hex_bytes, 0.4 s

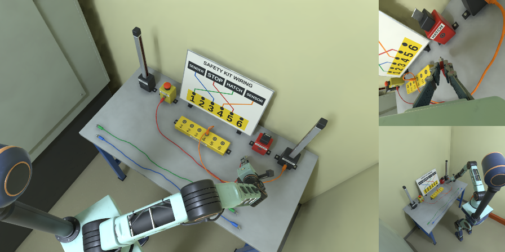R 268 1177 431, 8 70 71, 60 53 -60, 13. Base. Camera 2088, 1 89 46, 100 -1 0

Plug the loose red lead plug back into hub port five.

7D673D7CB79B845BB7FFC800800800
